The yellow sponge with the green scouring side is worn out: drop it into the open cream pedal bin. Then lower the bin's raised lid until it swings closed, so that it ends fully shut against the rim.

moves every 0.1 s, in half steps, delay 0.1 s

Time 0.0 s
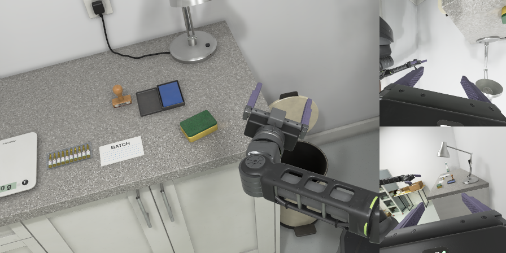C547 R622694539408519465466507594110e737656503 L532686442531515594409476534110e583665337

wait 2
L495498497496498503500
L489494492493496507500
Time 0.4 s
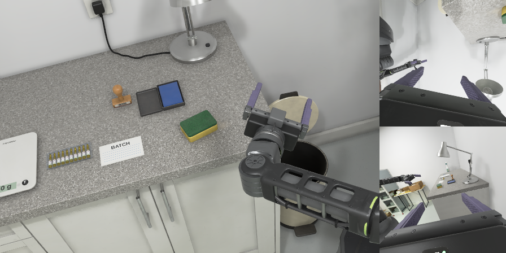C547 R622694539408519465466507594110e737656503 L531686442531515594409476534110e583665337

L482490489490494512500
L477488483484490517500
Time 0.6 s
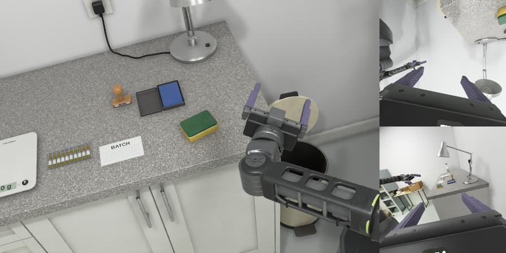C547 R622694539408519465466507594110e737656503 L530686440528519594409474533110e585662338

L471484480479488521500
L464480477475488524500
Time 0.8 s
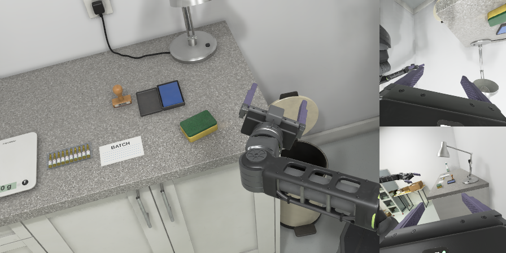C547 R622694539408519465466507594110e737656503 L527684438523528593410470531110e588657339

L460476478470488527500
L458472478466486530500
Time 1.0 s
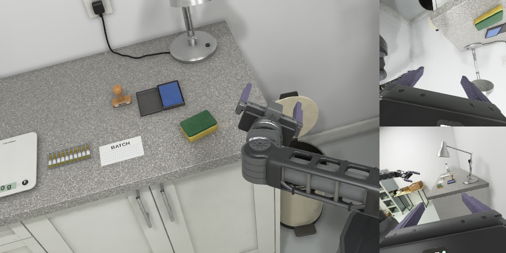C547 R622694539408519465466507594110e737656503 L522682436515539591412464530110e590650342

L457468482465486532500
L455466487461488534500e530426560
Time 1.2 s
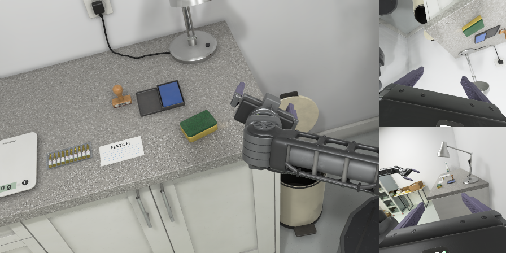C547 R622694539408519465466507594110e737656503 L517679433505552585415458531110e594642347

L455466495457490533500e526426575
L454470505455492533500e519434584
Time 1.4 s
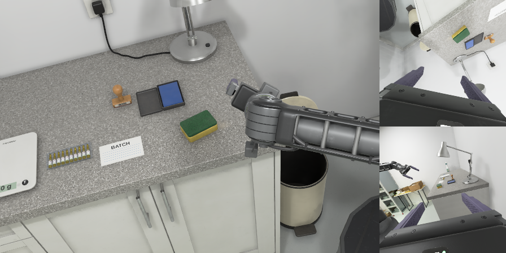C547 R622694539408519465466507594110e737655503 L512675432493565576420452534110e597634355

L454474513454494531500e513442593
L453482524454498529500e506448600
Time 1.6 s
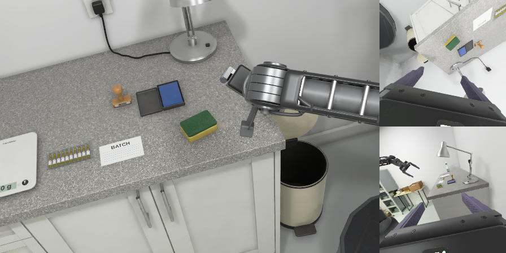C547 R622694539408519465466507594110e737656503 L507671433483576563425448541110e599627366

L453494536454500527500
L455508546453502524500
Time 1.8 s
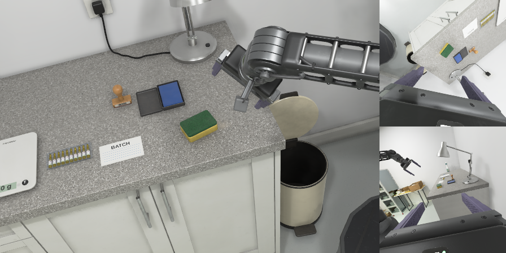C547 R622694539408519465466507594110e737655503 L502670436474583549431449550110e598622377

L456520553455506521500e482486606
L458534557458508517500e473498597
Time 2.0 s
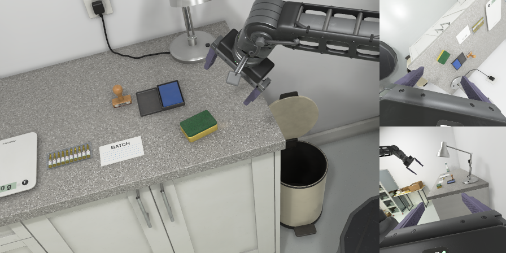C547 R622694540408519465466507594110e737655503 L497671442467588534436453561110e596620390

L458550555462508514500e468508594
L463562558465512511500e468516590
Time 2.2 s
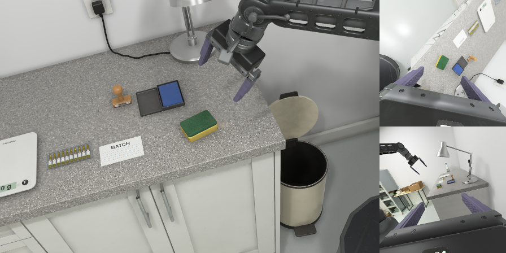C547 R622694540408519465466507594110e737655503 L492676449463591521440460570110e593621401

L468570556469512507500e464524583
L473576549472512504500e463528573
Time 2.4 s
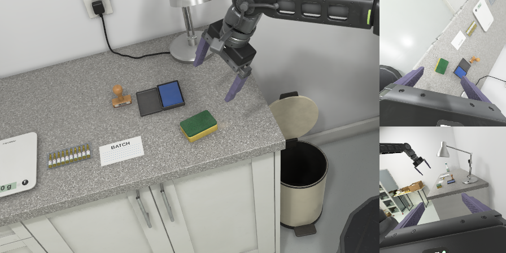C547 R622694540408519466466507594110e737656502 L489682454461591513444466576110e591623406

L477580544476512502500e465532560
L482578537482510501500e468534552
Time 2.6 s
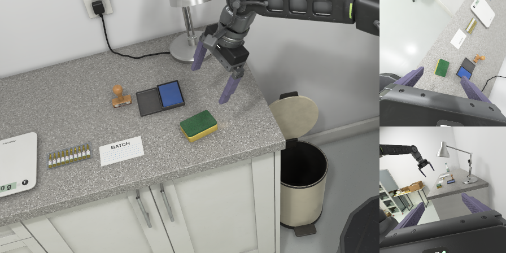C547 R622694540408519465466507594110e737655503 L486693461461592502449476583110e584628418

L489572530486510500500e472532543
L494562523488508500500e477528532
